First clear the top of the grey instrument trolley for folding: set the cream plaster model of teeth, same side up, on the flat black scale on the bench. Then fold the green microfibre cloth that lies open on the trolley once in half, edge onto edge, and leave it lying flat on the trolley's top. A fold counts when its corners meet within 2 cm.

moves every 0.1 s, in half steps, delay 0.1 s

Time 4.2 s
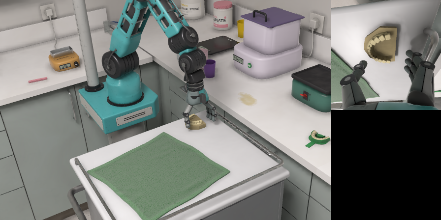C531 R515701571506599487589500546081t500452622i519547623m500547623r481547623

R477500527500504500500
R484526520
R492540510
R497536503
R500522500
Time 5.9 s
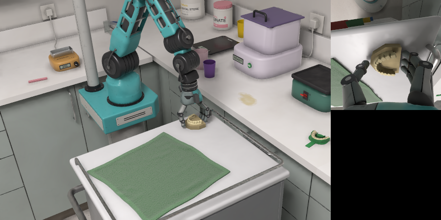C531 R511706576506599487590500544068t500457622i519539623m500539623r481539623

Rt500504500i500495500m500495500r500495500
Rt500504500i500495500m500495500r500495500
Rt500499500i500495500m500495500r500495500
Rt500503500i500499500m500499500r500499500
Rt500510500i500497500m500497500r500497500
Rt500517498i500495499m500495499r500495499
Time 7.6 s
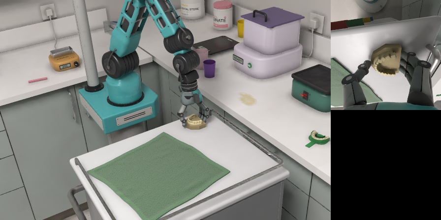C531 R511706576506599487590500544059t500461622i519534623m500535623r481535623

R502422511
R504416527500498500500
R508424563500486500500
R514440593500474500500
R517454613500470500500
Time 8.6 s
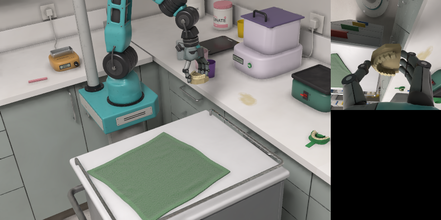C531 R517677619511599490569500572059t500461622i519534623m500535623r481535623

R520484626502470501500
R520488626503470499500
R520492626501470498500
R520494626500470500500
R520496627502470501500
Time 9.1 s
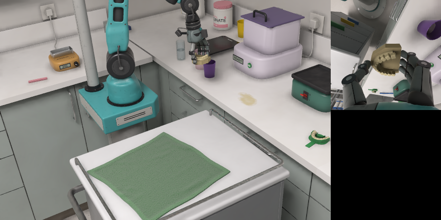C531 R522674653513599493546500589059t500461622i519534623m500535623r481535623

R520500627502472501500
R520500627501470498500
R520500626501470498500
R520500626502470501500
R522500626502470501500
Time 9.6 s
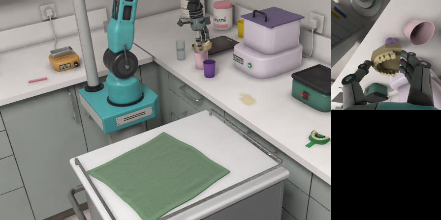C531 R527674684515599497523500597059t500461622i519534623m500535623r481535623

R520500626500470500500
R522502626501470498500
R527504626503470499500
R533506622502470501500
R538510619500470500500
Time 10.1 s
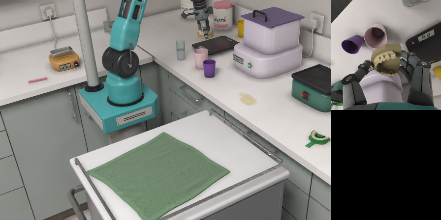C531 R534674721515599502492499600059t500461622i519534623m500535623r481535623

R545514618501470498500
R550518616501470498500
R556520611501470498500
R555522607503472499500
R556524601503474499500
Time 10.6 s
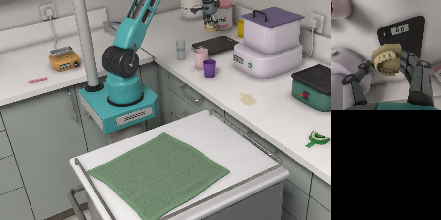C531 R547679753514599505465500594059t500461622i519534623m500535623r481535623

R551540586500478500500
R542558570500484500500
R530562546500492500500
R518554526
R511532511
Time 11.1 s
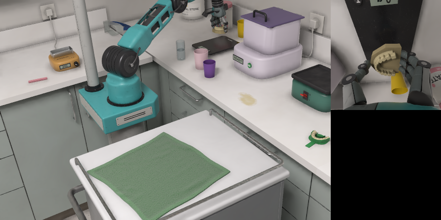C531 R558692771512599507451500587059t500461622i519534623m500535623r481535623

R505512504
hold
hold
hold
hold
R489516496
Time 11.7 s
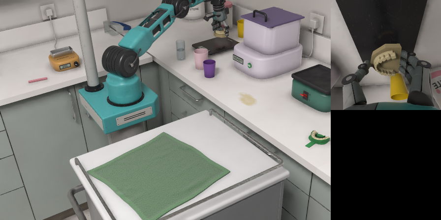C531 R559695772512599507451500587059t500461622i519534623m500535623r481535623

R479534492
R478538491
R483534494
R491528496
R496522499
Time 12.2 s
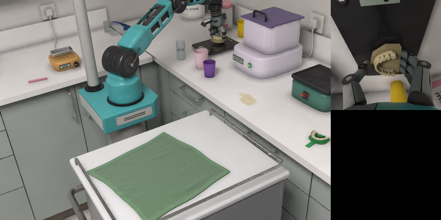C531 R555703770513599507451500587059t500461622i519534623m500535623r481535623

hold
hold
hold
R500502500i500496500r500496500
Rt500509501i500501501m500497501r500500501
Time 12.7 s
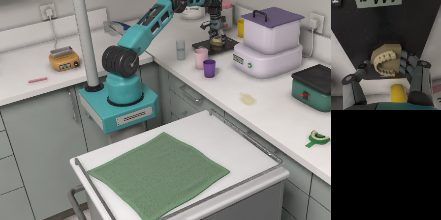C531 R554705770513599507451500587059t500461622i519534623m500534623r481535623

Rt500497504i500521501m500508503r500521501
Rt500483502i500537495m500517502r500537494
Rt500477500i500539489m500524499r500543487
Rt500480498i500527488m500519498r500532485
Ri500515491m500512498r500516490
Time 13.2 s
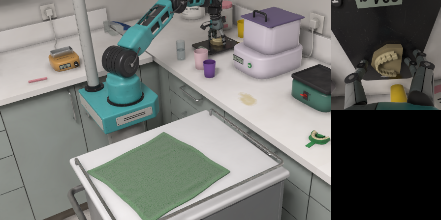C531 R554706770512599507451500587096t500445624i519572618m500555625r481575617

Rt500494498i500508494r500507494
Ri500506496
R500496500t500500499i500505496m500498500
R499472497t500504499m500494500
R496442494t500507499m500492499
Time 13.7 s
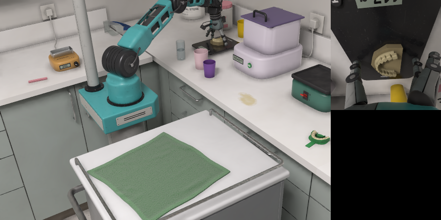C531 R554705770512599507451500587106t500438622i519586609m500561624r481586609

R489414483t500509499m500491499
R482402469499502502500t500510499m500490499
R470414437499514502500t500509500m500490500
R456436408501526503500t500507500m500489500
R450454391501532503500t500506500m500489500
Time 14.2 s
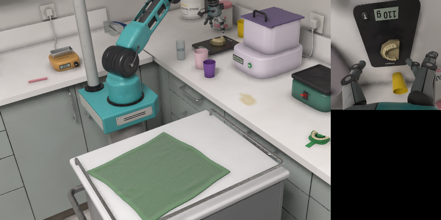C531 R550685762512599507455500589083t500450622i519583611m500548623r481586608

R448466384501532503500t500506500m500489500
R450472378501532503500t500507500m500489500
R454476375500532504500t500508500m500494500
R461484374499532504500t500509500m500495500
R466490371499532504500t500509500m500495500
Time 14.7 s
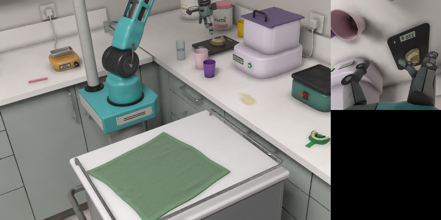C531 R536675727512599505486497599058t500459622i519583611m500532623r481586608

R471494369501532503500t500508500m500496500
R475496369501532503500t500507500
R477498369501530503500t500499500m500496500
R480500368501530503500t500503499i500502498m500490498r500498502
R480500368499532504500i500503497m500501500r500501500
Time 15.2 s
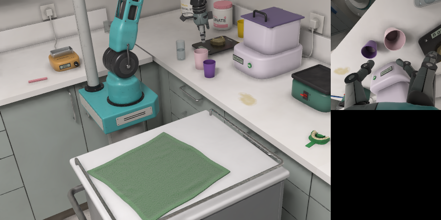C531 R528674692511599503516495599045t500467622i519583611m500527623r481586608

R480500368499532504500t500505499m500497499r500499500
R480500368501532503500t500503500m500505501r500500499
R481500366501532503500r500501499
R484502368499530502500r500502498
R486504368499530502500r500502498
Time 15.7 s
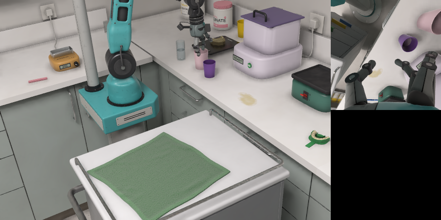C531 R523674656509600501544495589042t500471622i519583612m500527623r481584611

R487504366499532502500r500503497
R489506367499532502500
R493508367501532503500r500503497
R496510366501532503500
R498512364499532504500r500503497
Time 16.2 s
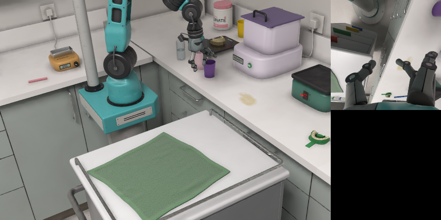C531 R520676620507600500569495573042t500471622i519583612m500528623r481583611

R500514367499532504500
R501514368499532502500
R504514367499530502500
R504516367501530503500
R504518367501532503500
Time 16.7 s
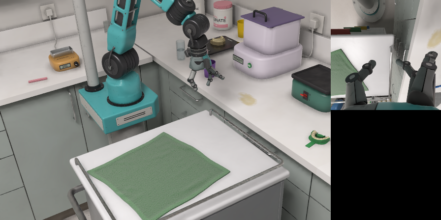C531 R520679584504600499587497550042t500471622i519583612m500528623r481583612

R504518367499532502500
R505516369499530502500
R505516369499532502500
R506516367499532502500
R506516367501530503500
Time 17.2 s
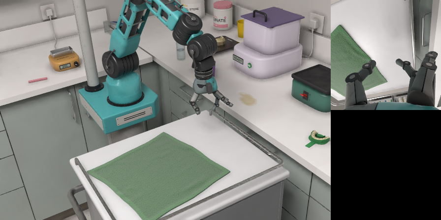C531 R522684548502600499598498522042t500471622i519583612m500528623r481583612

R505518369502530501500
R508522372500532500500
R512526380499530502500
R520538398499518502500
R526546422498508499500
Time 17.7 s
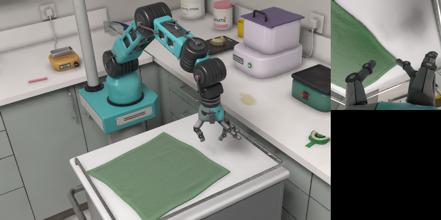C531 R524690515500600501600500494042t500471622i519583612m500528623r481583612

R528546444498502499500
R524540460
R514524480
R505508493
hold
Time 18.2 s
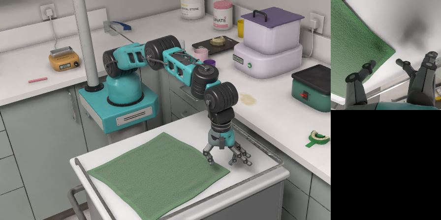C531 R529699503500600501600500493042t500471622i519583612m500528623r481583612

hold
R504516506
R507532509500502500500
R507534509
R502528505
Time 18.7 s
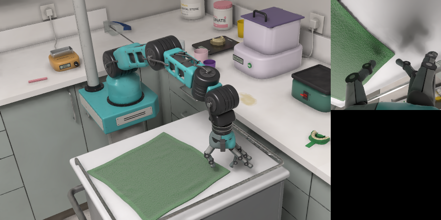C531 R530703504500600500600500492042t500471622i519583612m500528623r481583612

R501524503
R500522500
R500514500
hold
hold
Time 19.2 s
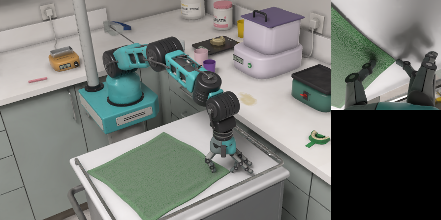C531 R530707505500600500600500492042t500471621i519583612m500528623r481583612

R497508501t500503501m500496500
R496506500t500504501m500495500
R493506502t500504501m500495500
R493506502t500505500m500495500
R494508500t500505500m500495500
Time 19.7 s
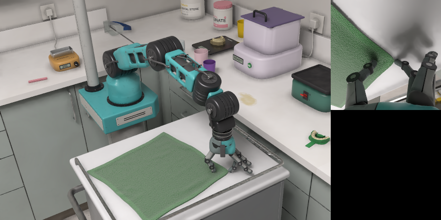C531 R529707505499600500600501492034t500475622i519583612m500523623r481583612

R494508500t500505500m500495500
R493506502m500495500
R493506502t500504501m500495500
R494506500t500504501m500495500
R494506500t500504501m500495500
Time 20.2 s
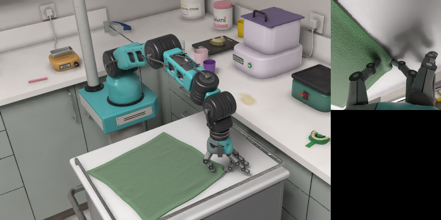C531 R528707505500600500600500492020t500481621i519583612m500516623r481583612

R493508502t500504500m500495500
R493508502t500504500m500494500
R493508502t500504501m500494500
R494506500t500503501m500494500
R496506500t500503501m500494500
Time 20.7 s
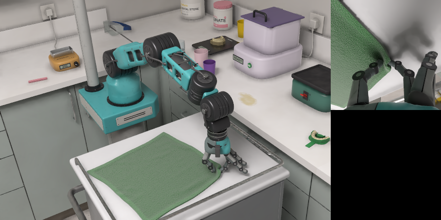C531 R526707505500600500600500492007t500488621i519583612m500509624r481583612

R496508500t500504500m500493499
Rt500504500m500492499
Rt500503499m500491496
Rt500512495i500501499m500478488r500501499
Rt500520489i500499501m500468478r500499501
Rt500522488i500496503m500465475r500496503
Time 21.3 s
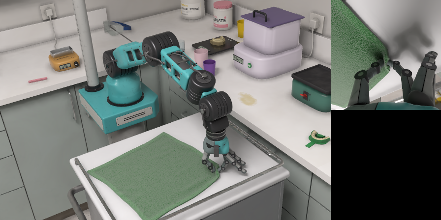C531 R525707505500600500600500492002t500490621i519581613m500507624r481582613

R497502501i500496503r500496503
R490480505499506497500i500495503m500466476r500495503
R479454509499512497500i500495503r500495503
R466430515497516497500i500495503r500494504
R458422520497522497500i500494503r500494503
R443426525496536494500i500494503r500495503
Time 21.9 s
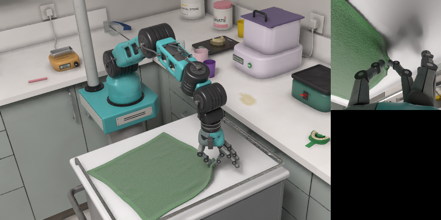C531 R520697508502600498598498483002t500490621i519574618m500507624r481573618

R428438530493548491500i500494503
R422446536491554490500i500495503r500496502
R424452542493556491500r500497501
R439466547493558491500
R454478553491562490500i500499500r500498501
